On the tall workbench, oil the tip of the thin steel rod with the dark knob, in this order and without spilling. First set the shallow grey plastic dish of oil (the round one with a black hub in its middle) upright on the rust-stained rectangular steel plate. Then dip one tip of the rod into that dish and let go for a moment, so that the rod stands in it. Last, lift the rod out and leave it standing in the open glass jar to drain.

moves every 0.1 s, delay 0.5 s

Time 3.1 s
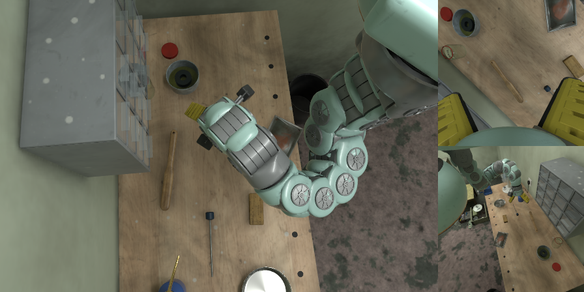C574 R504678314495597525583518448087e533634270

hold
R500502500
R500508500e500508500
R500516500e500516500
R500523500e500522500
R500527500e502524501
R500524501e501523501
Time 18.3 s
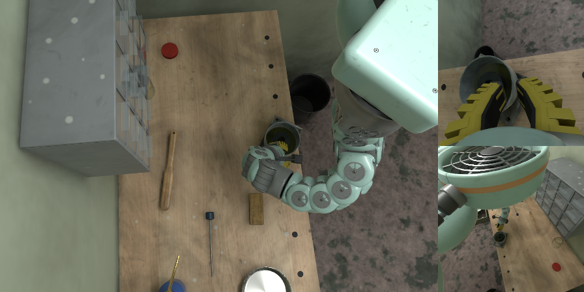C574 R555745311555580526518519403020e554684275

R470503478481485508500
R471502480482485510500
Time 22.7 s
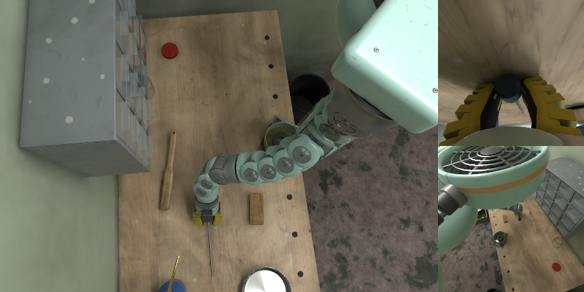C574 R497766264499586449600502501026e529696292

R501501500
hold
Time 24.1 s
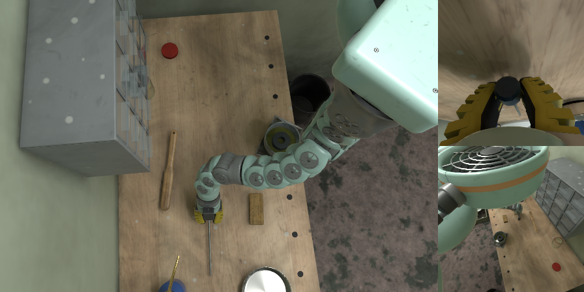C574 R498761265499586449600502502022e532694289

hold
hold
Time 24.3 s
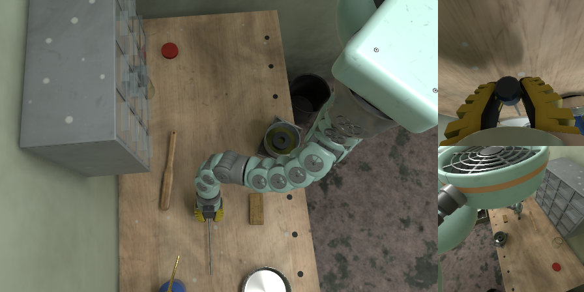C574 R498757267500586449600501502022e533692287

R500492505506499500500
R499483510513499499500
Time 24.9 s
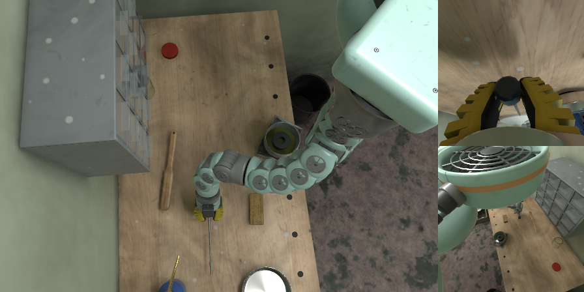C574 R498755267501586450600500502022e534690285

R505478520520499500500
R507478521520499500500
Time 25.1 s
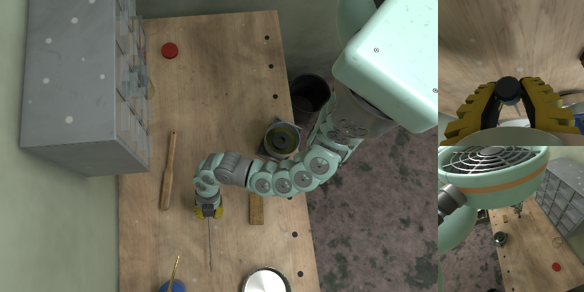C574 R498752269501590457600500503022e534688284

R509478522520499500500e511489486
R511479523521500500500e511490486
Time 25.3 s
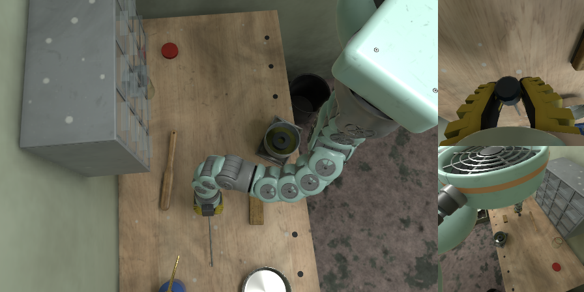C574 R499747273502595469600499504022e535685280

R513478524521501500500e512490487
R515477526520502499500e513494490
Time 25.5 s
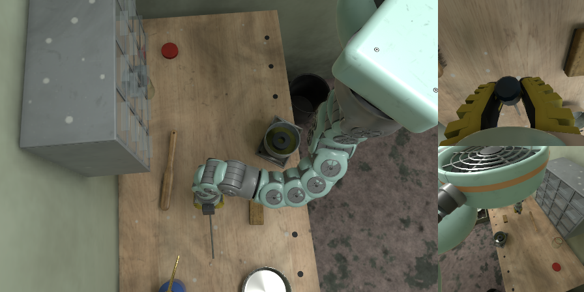C574 R499742277502599483600499505022e537682277

R518477527520502498500e512498493
R521476530520503497500e513497494
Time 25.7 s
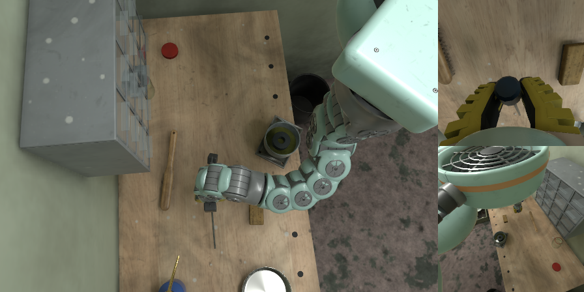C574 R501737281502600497600498505022e539680274

R525476531519505495500e512497496
R528477532519506494500e512497497
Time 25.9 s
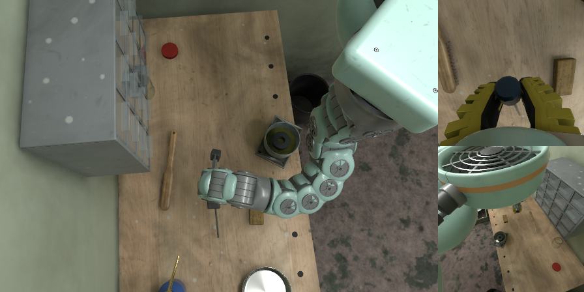C574 R504731287502599516600497505022e543677270

R532478534518507493500e512498499
R535478535517507492500e513500502
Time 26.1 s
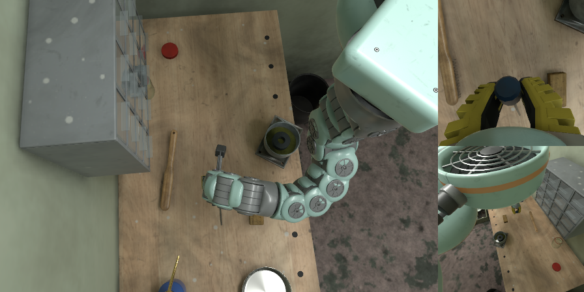C574 R506728291503597526600496504022e544676269

R539480535517507491500e514504505
R541483535516507490500e517508509
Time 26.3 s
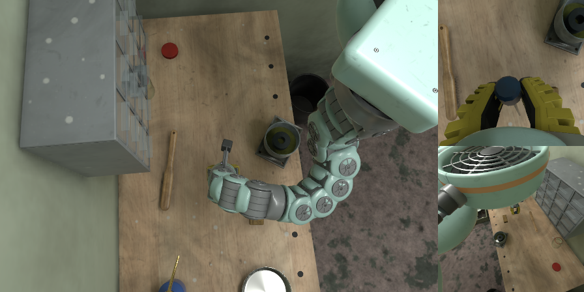C574 R511723298505592539600494501022e547676268

R543487534516506490500e520509511
R541492531516505491500e523510513
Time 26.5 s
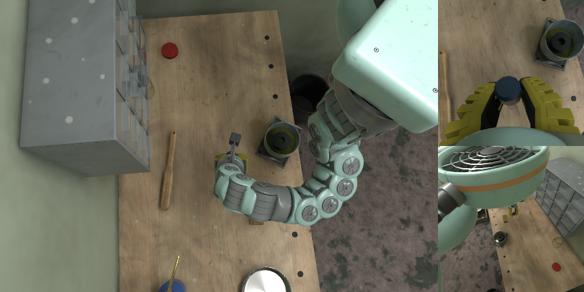C574 R518717306512584553599489494022e551675267

R533500523512503493500e522510513
R523507516507502496500e517509511
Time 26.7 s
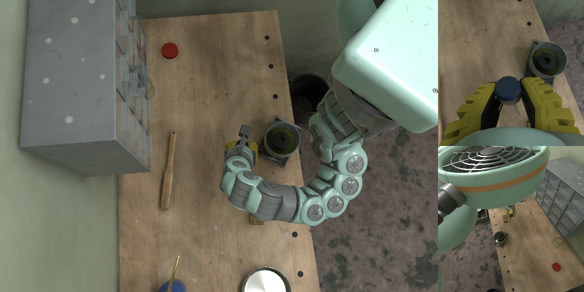C574 R524713312518578560598486489022e553675268

R512506508504501498500e509506506
hold
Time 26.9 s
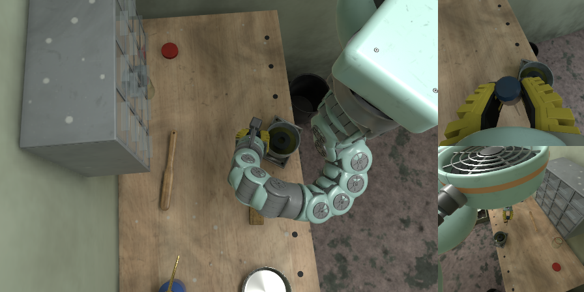C574 R532710319526569568597481483022e556676269

hold
hold
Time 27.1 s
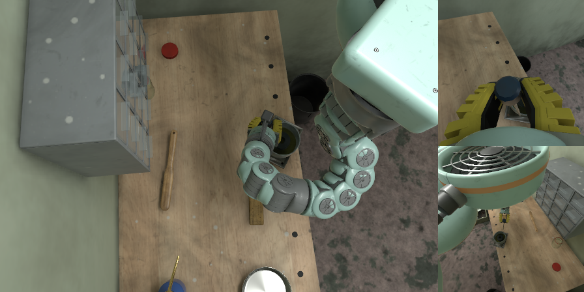C574 R541708326532559574595477477022e561678272

R500509503499500499500
R499518506499500498500
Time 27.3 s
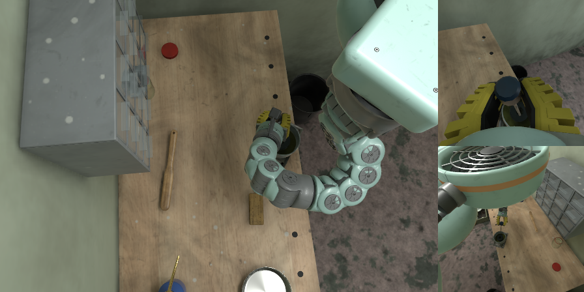C574 R546709330535554577593476474022e565680275

R499520506500500497500e493507500
R498518504500499497500e491504497
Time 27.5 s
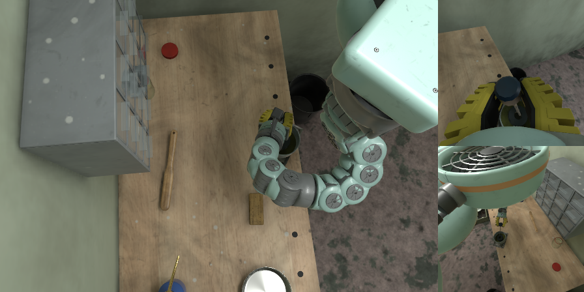C574 R547710331536552577593476473022e566680275

R496517502498499497500e490504498
R494515502498500496500e488508501
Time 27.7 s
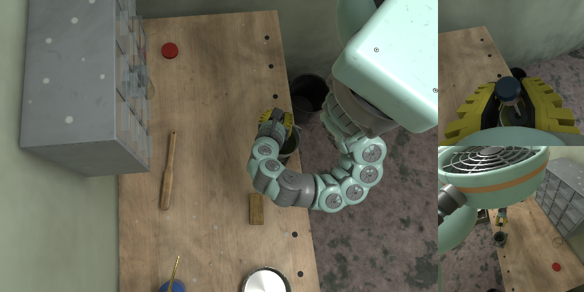C574 R547710331536552577593475474022e565681275

R493514502499500495500e485508501
R492513502499500494500e482506500
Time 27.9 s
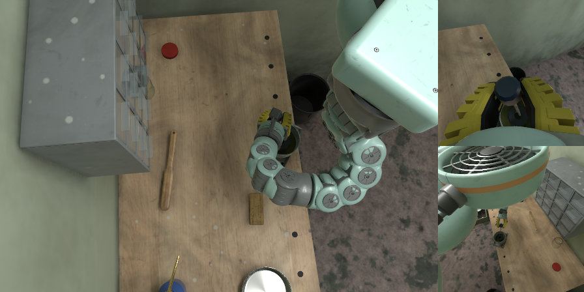C574 R547713332537552577593474473022e565682276

R491511502498500493500e482506501
R492509502498500493500e484508504
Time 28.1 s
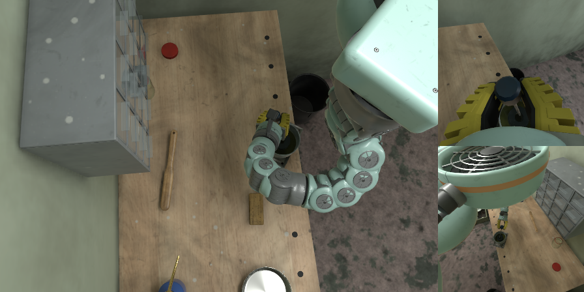C574 R547717333538551577592471474022e563683275

R493509502498500493500e485507505
R493508503498500493500e485505505
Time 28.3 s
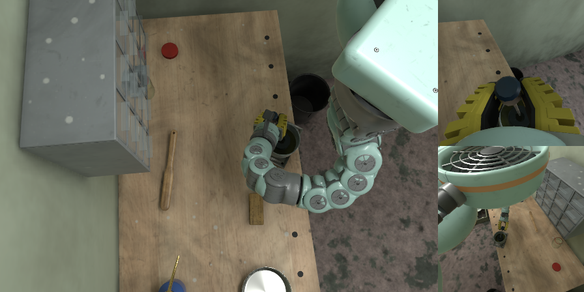C574 R546721333539551577591468474022e560685275

R495505502
hold
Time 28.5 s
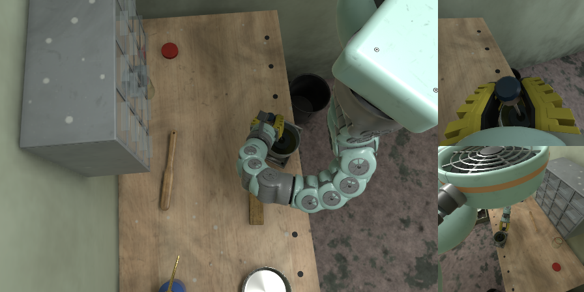C574 R544724333542549576590464474022e556687275

hold
R500500500500500500536
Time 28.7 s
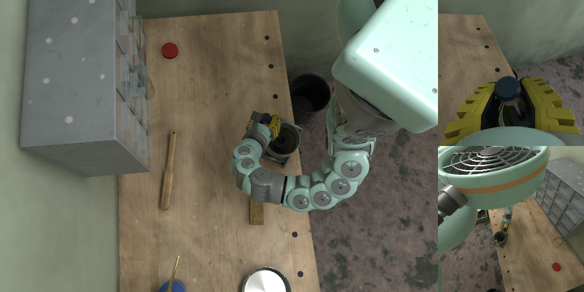C574 R542726334544548576588459475022e553688276

hold
hold
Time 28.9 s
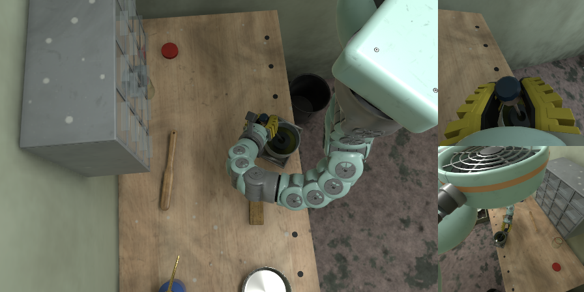C574 R540728334547546575585453476022e549690278

hold
hold
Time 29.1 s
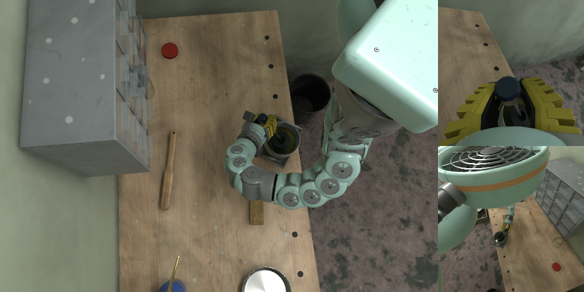C574 R540728334547547575585453476022e549690278

hold
hold
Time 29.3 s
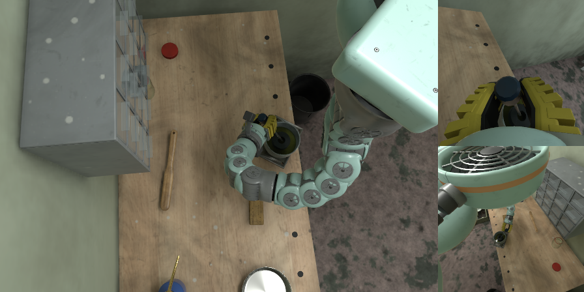C574 R540728334547547575585453476022e549690278

hold
hold
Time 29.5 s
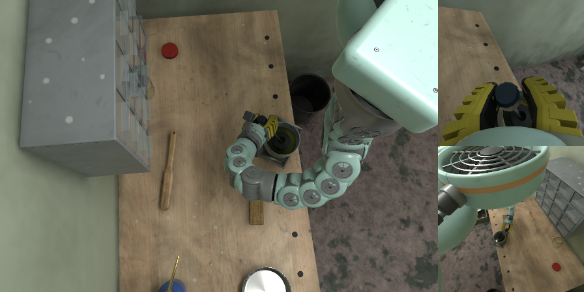C574 R540728334547547575585453476033e549690278

hold
hold
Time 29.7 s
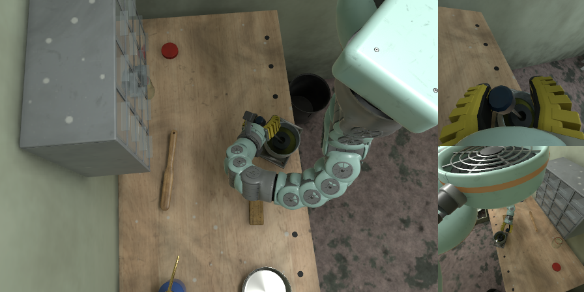C574 R540728334547547575585453476050e549690278

R499501500500500499500
R498503500500500498500
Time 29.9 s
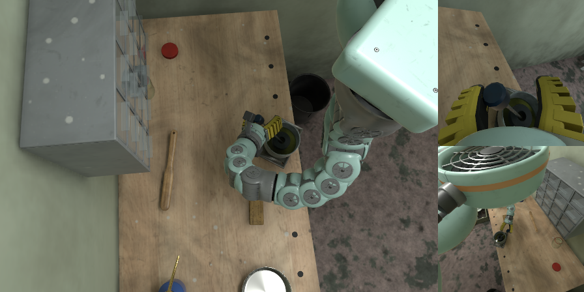C574 R540728334547547575585453476057e549690278

R497504500500500497500
R497504500499500497500e492501501
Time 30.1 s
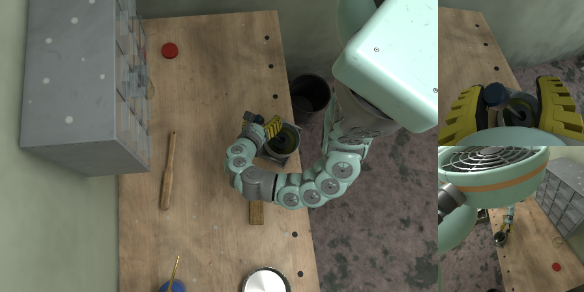C574 R540728334547547575585453476057e549690278

R497504500499500497500e491499500
R497504500499500497500e491499500
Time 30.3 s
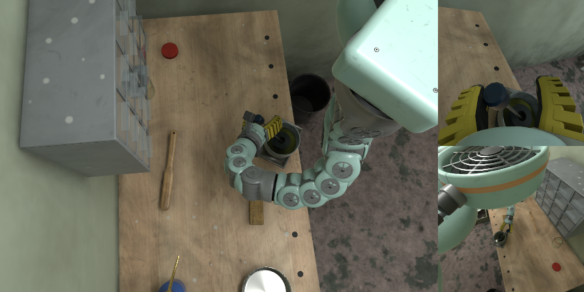C574 R540728334547547575585453476057e549690278

R497504500499500497500
R497503500499500497500
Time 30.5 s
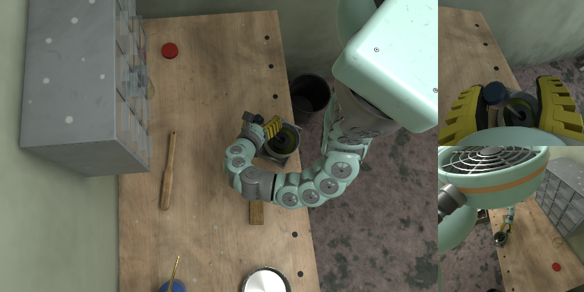C574 R540729334548546575584452476057e548690278

R498502500
R499502500500500499500
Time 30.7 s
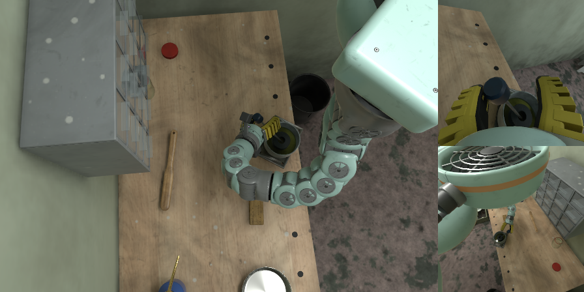C574 R539730334549545574583450476057e547691278

hold
R499500500
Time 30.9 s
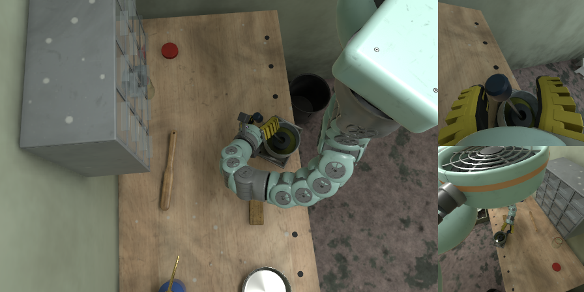C574 R538731334550545574582447476057e545691278

hold
hold
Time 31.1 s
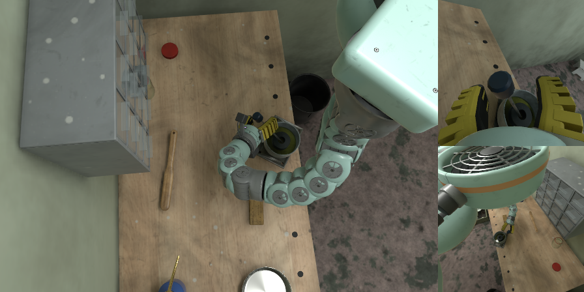C574 R537731334551544574580445477057e543691279

hold
hold
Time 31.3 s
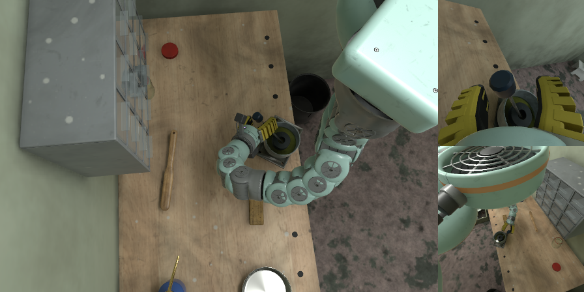C574 R537732334552544574580445477057e543691279

hold
hold
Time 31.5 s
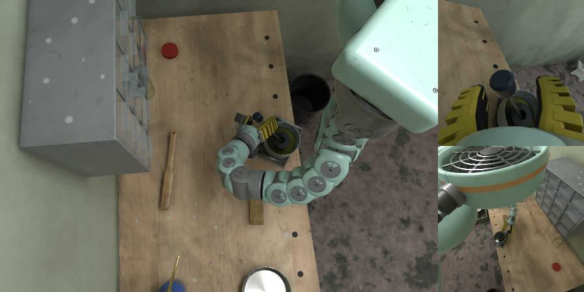C574 R537732334552543574580445477057e543691279

hold
hold
